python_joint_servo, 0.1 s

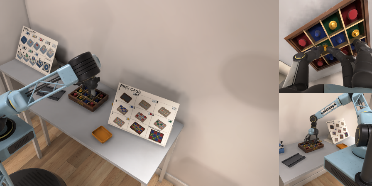R joints 46 59 59 108 -63 52 -16, 700 -29 856, 2 5 -100, 49 87 5, 7, tips 0 -17 175, 30 95 176, 0 14 178, -30 95 176. Torso joints 508. Camera -209 -905 1987, 67 35 -65, 54 -83 11
arm.servo_j([0.795, 1.031, 1.025, 1.884, -1.105, 0.901, -0.279])
arm.gripper.move(0.007)
arm.move_thumb(0.000, -0.017, 0.175)
arm.move_index(0.030, 0.095, 0.176)
arm.move_middle(0.000, 0.014, 0.178)
arm.move_ring(-0.030, 0.095, 0.176)
torso.move(0.508)

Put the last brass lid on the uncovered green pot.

arm.servo_j([0.794, 1.031, 1.025, 1.884, -1.105, 0.901, -0.279])
arm.gripper.move(0.008)
arm.move_thumb(0.000, -0.018, 0.175)
arm.move_middle(0.000, 0.014, 0.177)
arm.move_ring(-0.030, 0.094, 0.176)
